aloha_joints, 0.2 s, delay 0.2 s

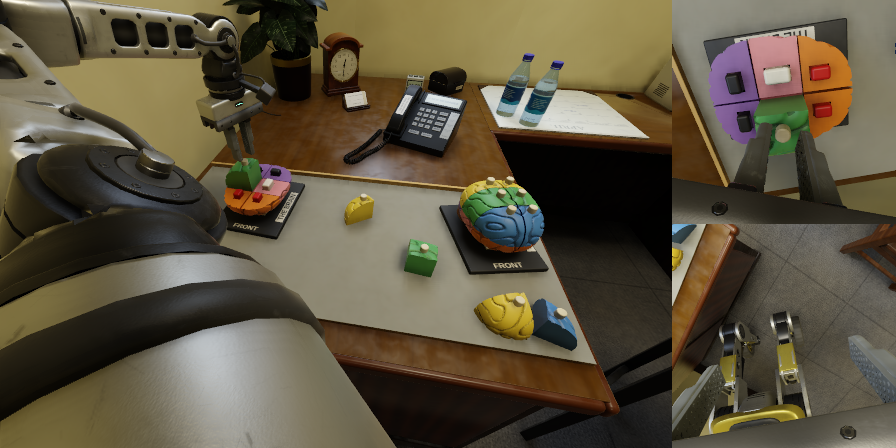R joints 136 48 -98 120 -50 98 -107, 299 -164 1103, 0 0 -100, 0 -100 0, 110. L joints 49 112 -65 91 -76 77 -91, 241 620 912, 0 1 -100, -95 -32 0, 23. Torso joints 356. Base. Head 54 45. Camera 87 66 1232, 41 58 -71, 81 -58 0
[0.862, 1.962, -1.127, 1.583, -1.322, 1.344, -1.589, 0.21, 2.371, 0.841, -1.710, 2.102, -0.880, 1.703, -1.872, 1.00, 0.356, 0.000, 0.000, 0.000, 0.948, 0.784]

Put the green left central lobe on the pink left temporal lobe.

[0.821, 1.915, -0.892, 1.814, -1.327, 1.458, -1.004, 0.23, 2.371, 0.841, -1.710, 2.101, -0.880, 1.703, -1.872, 1.00, 0.356, 0.000, 0.000, -0.001, 0.948, 0.784]
